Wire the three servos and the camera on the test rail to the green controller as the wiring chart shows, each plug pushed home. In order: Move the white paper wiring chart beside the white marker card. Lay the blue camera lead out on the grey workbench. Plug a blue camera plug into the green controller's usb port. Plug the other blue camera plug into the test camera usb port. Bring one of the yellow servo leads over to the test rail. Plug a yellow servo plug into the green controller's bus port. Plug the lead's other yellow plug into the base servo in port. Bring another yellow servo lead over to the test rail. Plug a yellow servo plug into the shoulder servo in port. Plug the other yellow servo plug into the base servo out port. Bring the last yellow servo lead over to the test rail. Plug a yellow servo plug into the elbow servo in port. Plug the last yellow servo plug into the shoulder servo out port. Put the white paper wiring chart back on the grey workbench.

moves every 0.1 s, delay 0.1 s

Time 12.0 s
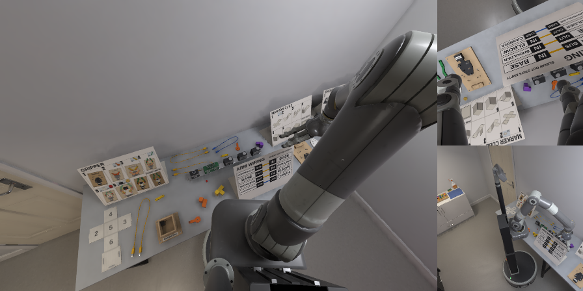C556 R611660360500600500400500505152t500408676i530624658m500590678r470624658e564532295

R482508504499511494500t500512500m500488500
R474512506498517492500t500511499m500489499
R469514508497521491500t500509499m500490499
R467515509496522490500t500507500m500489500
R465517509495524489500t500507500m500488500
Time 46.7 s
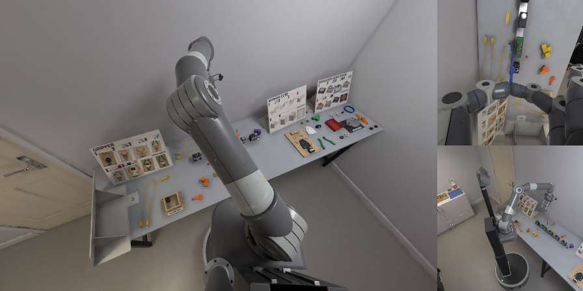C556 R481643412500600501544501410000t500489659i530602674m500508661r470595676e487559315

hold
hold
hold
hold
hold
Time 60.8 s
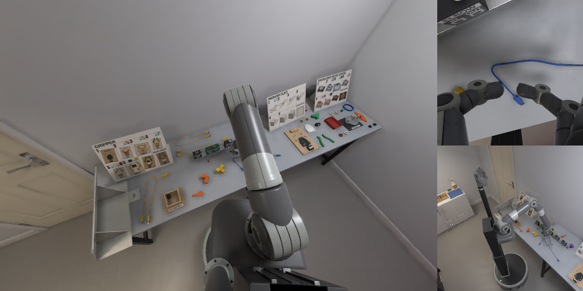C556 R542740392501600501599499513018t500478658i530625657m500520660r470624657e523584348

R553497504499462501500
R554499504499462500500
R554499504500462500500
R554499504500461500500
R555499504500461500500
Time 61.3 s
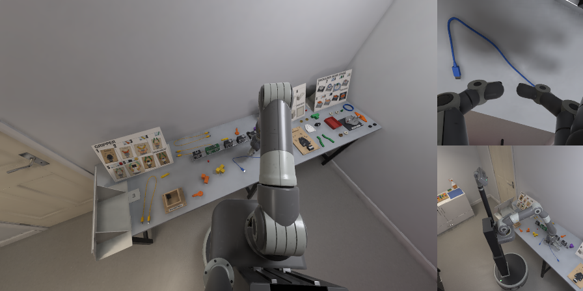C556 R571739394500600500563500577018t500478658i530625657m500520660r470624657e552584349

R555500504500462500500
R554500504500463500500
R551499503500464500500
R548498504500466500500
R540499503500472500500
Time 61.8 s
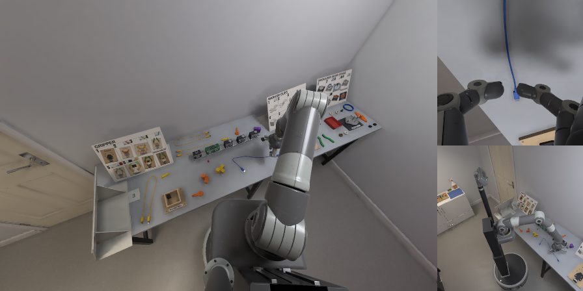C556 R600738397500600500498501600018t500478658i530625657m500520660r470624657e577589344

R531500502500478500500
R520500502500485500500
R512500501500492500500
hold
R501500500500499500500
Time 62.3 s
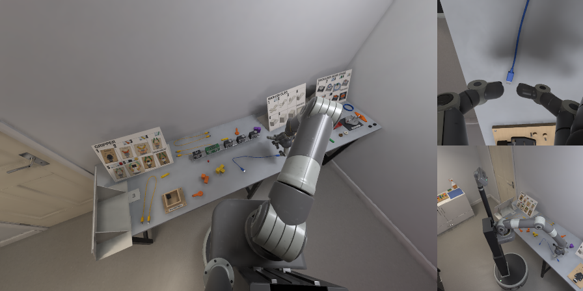C556 R610738398500600499473501596018t500478658i530625657m500520660r470624657e585592341

hold
hold
R500504500500502500500
R500509501501504500500
R501518502501507499500
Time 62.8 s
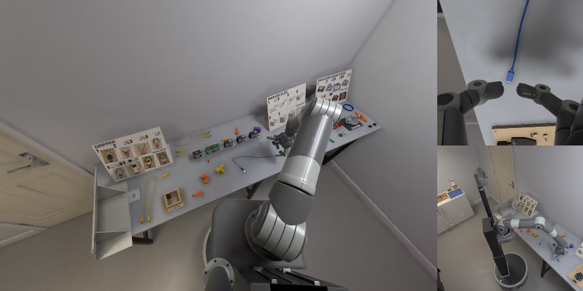C556 R611740398500600500475500597018t500478658i530625657m500520660r470624657e585594341

R502525503500510499500
R501528504500510500500
R501527503501508500500
R501523501501505500500
R501520500
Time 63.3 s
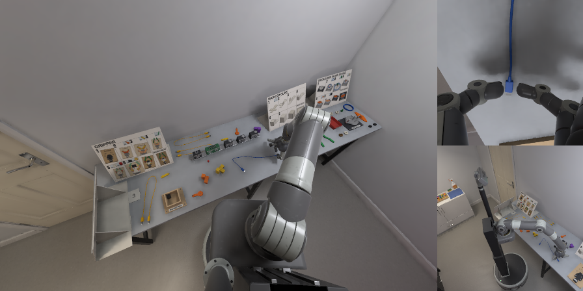C556 R611754399500600500490500600018t500478658i530625657m500520660r470624657e584607344

R500517500
R500514500
R500510500
R500506500
R500502500
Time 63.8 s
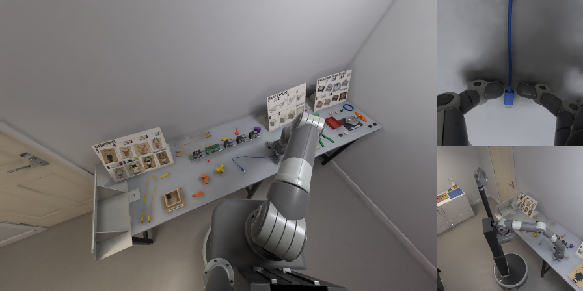C556 R611761399500600500490500600018t500479658i530625657m500520660r470624657e585614345

hold
hold
R500499500
R500498500
hold
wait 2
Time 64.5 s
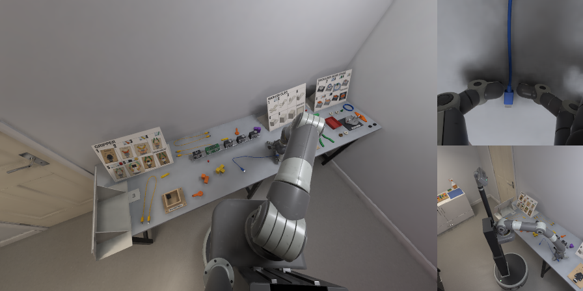C556 R611761399500600500490500600018t500479658i530625657m500520660r470624657e585613345

Rt500505500m500495500
hold
Rt500505500
Rt500504500m500495500
Rt500503500m500495500
Rt500503500m500495500
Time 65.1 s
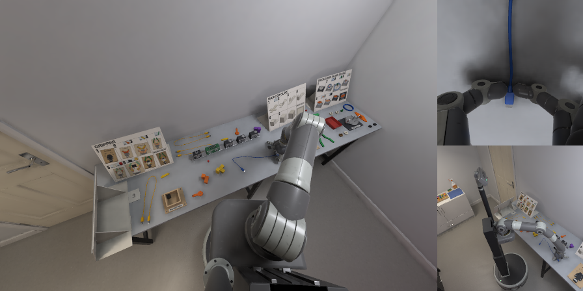C556 R611761399500600500490500600006t500484658i530625657m500513660r470624657e585613345

Rt500500499m500499499
Rt500503498i500497503m500495497r500495504
Rt500503498i500492507r500493506
Ri500491508m500495498r500493506
Ri500491507m500497499r500492506
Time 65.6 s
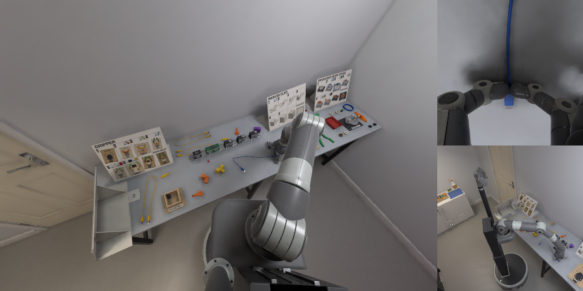C556 R611761399500600500490500600000t500486657i530619662m500509658r470619662e585613345

Ri500492506r500492506
Rt500503498i500492506m500496498r500492506
Ri500507494r500507495
Ri500507495r500507495
hold
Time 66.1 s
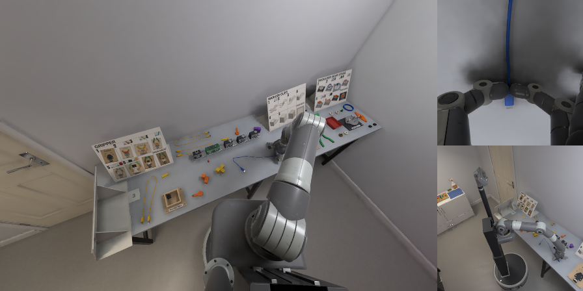C556 R611761399500600501490499600000t500486657i530621661m500509659r470620661e585613345

Ri500506495
Rt500503499i500504496r500503497
Ri500503497r500504497
hold
hold
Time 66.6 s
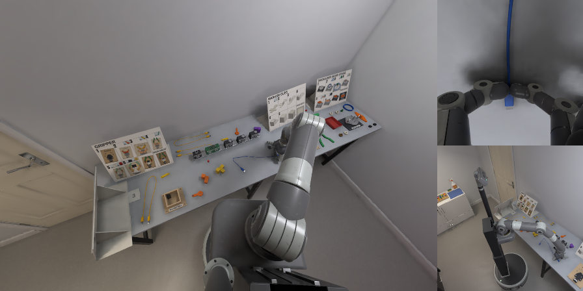C556 R611761399500600500490500600000t500486657i530625657m500509659r470624658e585613345

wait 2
R500498500
R499495500
R497491501500496500500
R493486503500491500500
R488480505500485500500
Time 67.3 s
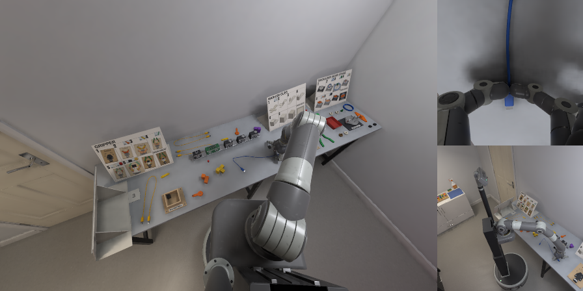C556 R610757400500600500484500599000t500486657i530625657m500509659r470624658e584609345

R482475507500479500500
R474473510500471500500
R468474512499465499500
R462477512499461499500
R458481512499459500500
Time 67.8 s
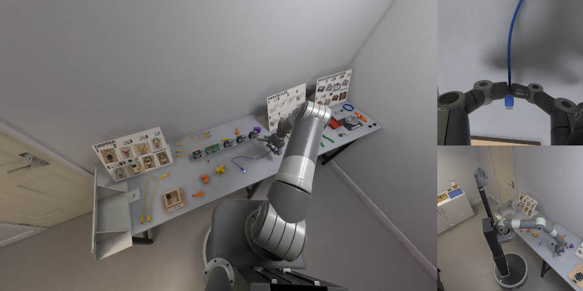C556 R595743405501600501432500573000t500486657i530625657m500509659r470623658e579596345

R455486512499458500500
R454490512500459500500
R452492510500462500500
R451494506499465500500
R452496501499471500500
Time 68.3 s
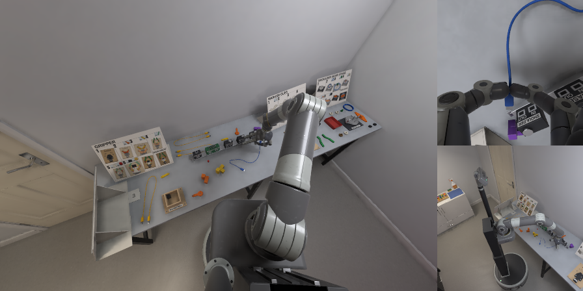C556 R569737410501600500400501505000t500486657i530625657m500509659r470623658e571592347

R452498496500477501500
R451501491500482501500
R452504487500487500500
R451505484500490500500
R451506483500492500500
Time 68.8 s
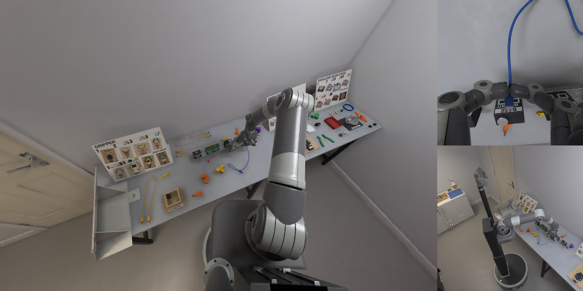C556 R542738405500600500404500473000t500486657i530625657m500509659r470623658e558589349

R453506483499493500500
R453506482499493500500
R454507482498494500500
R455508482497496500500
R456509481496498500500
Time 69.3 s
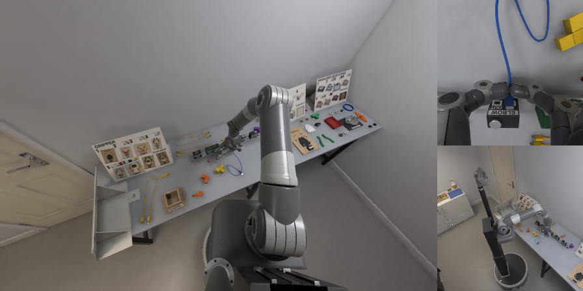C556 R516742395501600498408500461000t500486657i530625657m500509659r470623658e541589351

R456509481496499500500
R457510482496499499500
R460510483496499499500
R466510486496499500500
R472511490497499500500
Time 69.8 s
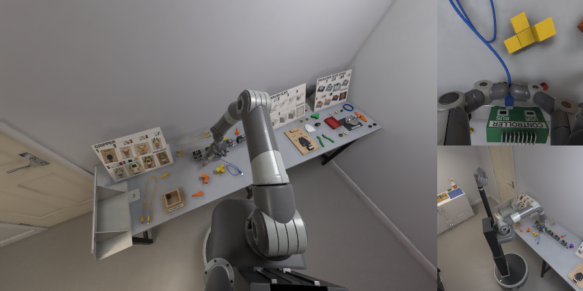C556 R496747386502600491408498460000t500486657i530625657m500509659r470623658e527595352

R481510495498500500500
R488508498
R494505501
R498504502
hold
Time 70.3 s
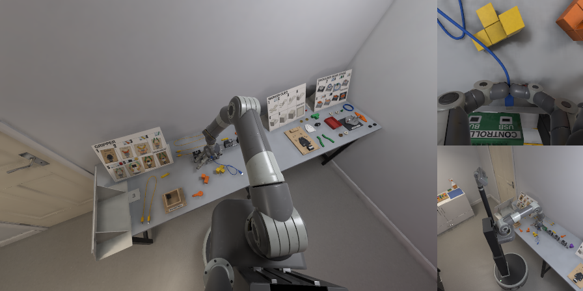C556 R488752384503599488408498460000t500486657i530625657m500509659r470623658e522600353

hold
hold
hold
R500499500502502500500
R500498501504504501500
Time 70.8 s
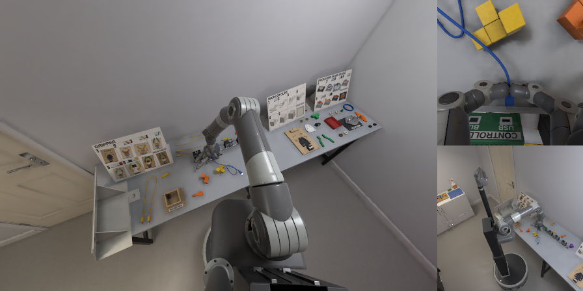C556 R488752384502599489408498461000t500486657i530625657m500509659r470623658e522600352

R500498500505505501500
R501499500505505501500
R501499500
hold
R500500500
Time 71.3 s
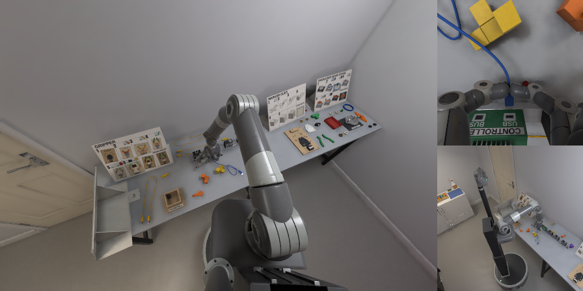C556 R488751385500600495406499467000t500486657i530625657m500509659r470623658e520596351

hold
hold
R499497504498500499500
R497495507495500499500
R497495507
R499497506
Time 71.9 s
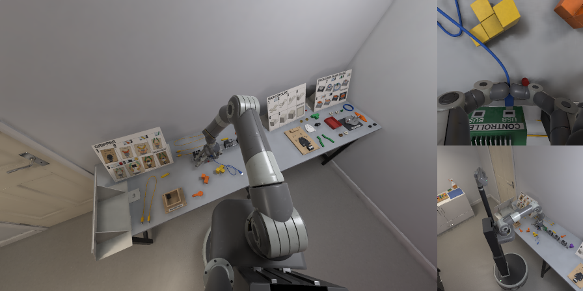C556 R487750387501600491406498467000t500486657i530625657m500509659r470623658e522598352

R498500504
R498503504
R498505504
R499505504i500498502r500503498
R499504504500501499500
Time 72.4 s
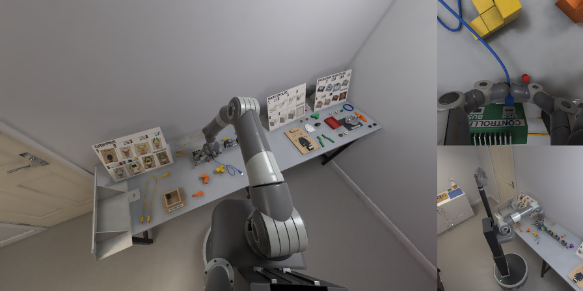C556 R486751389501600491406497465000t500486657i530624657m500509659r470624657e522601353

R498503505r500502498
R497501505r500503497
R496499505r500501500
R495498506499498498500r500499501
R495498507499495498500
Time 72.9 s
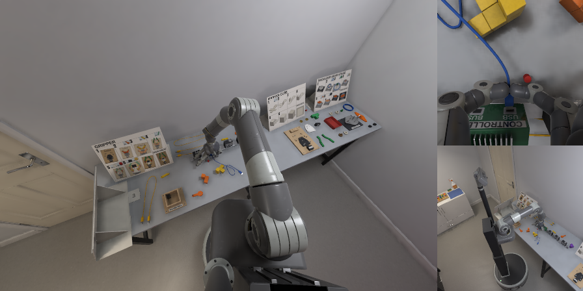C556 R486751390501600491408497462000t500486657i530623659m500509659r470623658e522601353

R496499505500497498500
Rr500502498
Rr500503498
hold
R498499503500500500500
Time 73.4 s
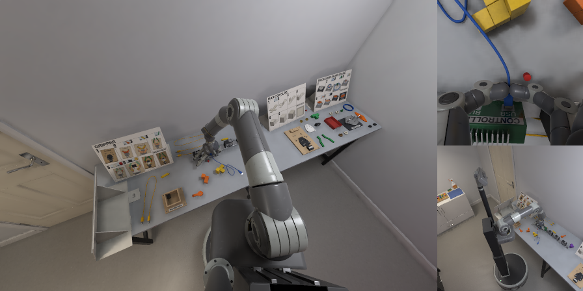C556 R486751390502600491409498459000t500486657i530623659m500509659r470625656e521602353

R496499504500496500500r500502498
R494500505500493499500
R493500506500495499500r500502498
R493500508500498500500
R493499510t500502499
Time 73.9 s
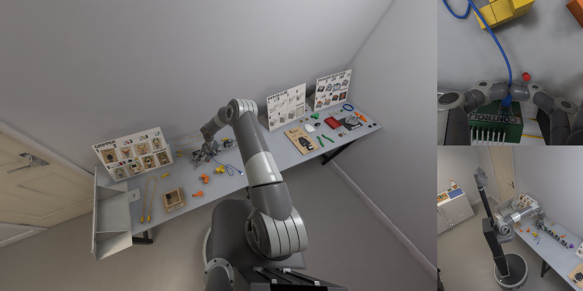C556 R485751391503599491412499453000t500486658i530623659m500509659r470625656e520603353

R494499510r500502498
hold
hold
R496499505
R498499502
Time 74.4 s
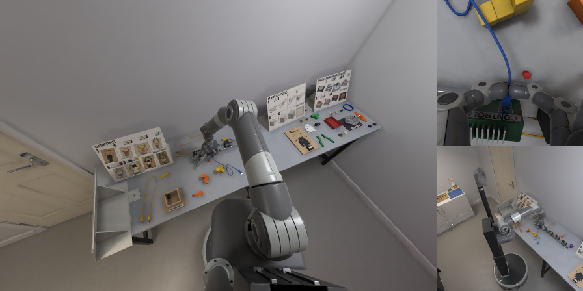C556 R485751391503600491412498452000t500485658i530623659m500508659r470626656e520603353

R500499500
R501499499r500502498
hold
hold
R500501500t500502499m500498499
R500501501t500501500m500499500r500501500
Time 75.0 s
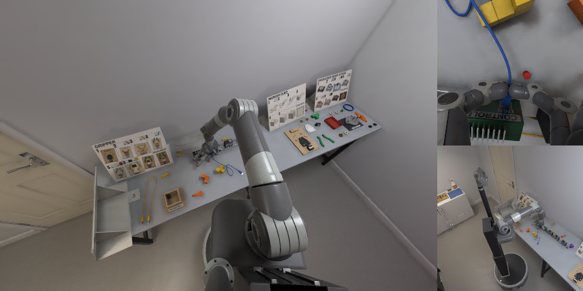C556 R485751391503600491412498453000t500485658i530623659m500508658r470626656e521603353

Rt500499500m500501500
Rt500497500m500502500
Rt500496500m500504500
Rt500495500m500505500r500498502
Rt500493500i500501499m500508501r500499501
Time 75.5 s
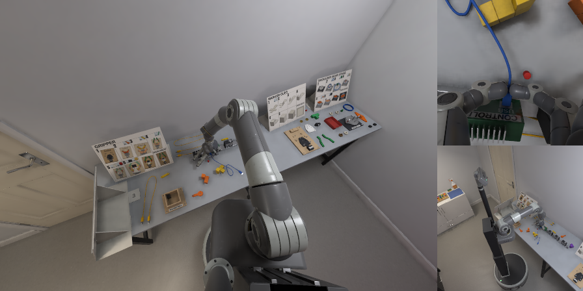C556 R485751391503600491412498452005t500483658i530623659m500511658r470626656e521603353

Rt500496500m500507501
R500496499r500499501
R501490499i500501499m500503501r500499501
R501483498
R501479497
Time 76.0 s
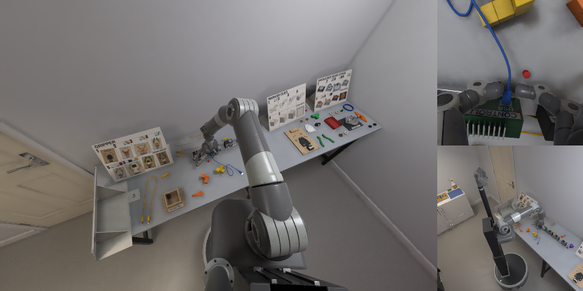C556 R485747391503600491412498452017t500478658i530624657m500518660r470625657e522599352

R501477496
R502477496m500501500
R502480497
R501484498
R501491499
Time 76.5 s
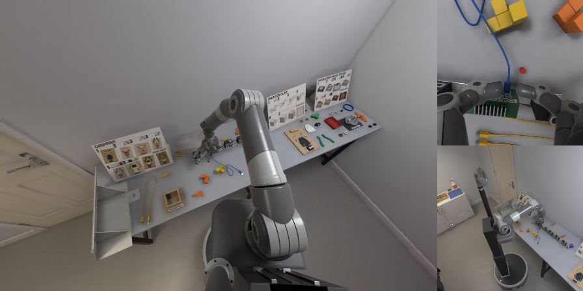C556 R486736389503600491412498452018t500478658i530624657m500519660r470625657e523589350

hold
hold
hold
R502500499500503500500
R504500498500506500500
R509500496501512500500
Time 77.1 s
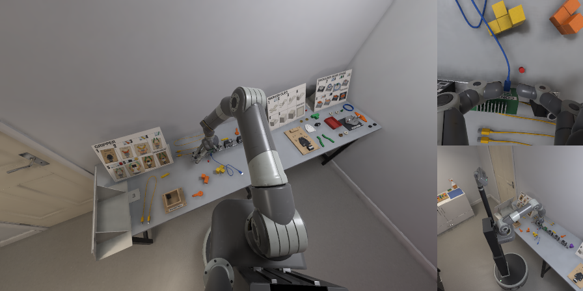C556 R487735389503600491411498455019t500478658i530624657m500520660r470625657e524588349

R514501493501519500500
R519501490501526500500
R523501488501532500500
R526501487501536500500
R528501486501538500500e503485494
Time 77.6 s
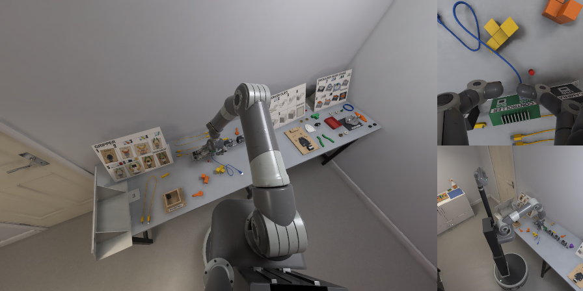C556 R496736384499600492400499501019t500478658i530624657m500520660r470625657e527581348

R528501485501538500500e502486494
R527501485501538499500e503488495
R527502486501538499500
R527501487501538499500
R527501485500537499500
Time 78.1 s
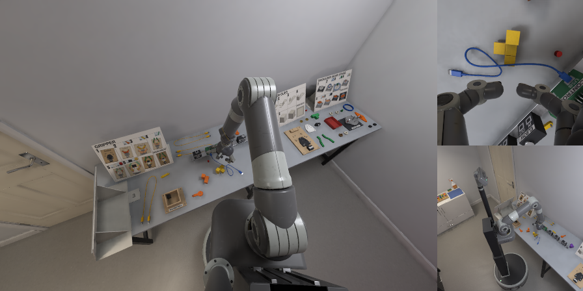C556 R511737376496600497427499569019t500478658i530624657m500520660r470625657e529575345

R526501486500537499500
R527502486501538498500
R527502486500538498500
R527501485500538499500
R527501486500538499500
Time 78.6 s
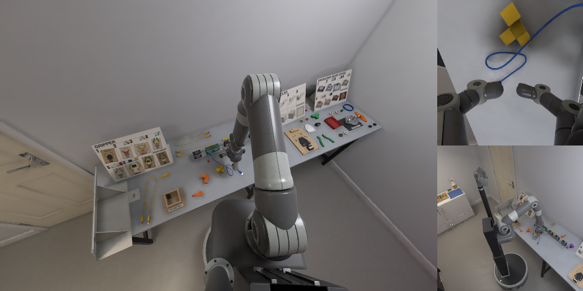C556 R528737368497600500500500600019t500478658i530624657m500520660r470625657e532572344

R526502487499537499500
R524502488499534498500
R520501489499528499500
R516500491500522499500
R511500494500515499500
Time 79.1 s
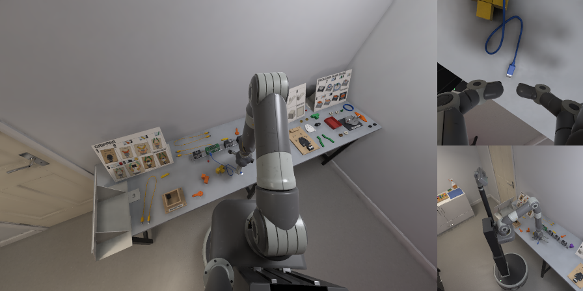C556 R539738362499600500553500585019t500478658i530624657m500520660r470625657e538572344

R506500497500508500500
R502500499500503500500
hold
hold
R498505501500501500500
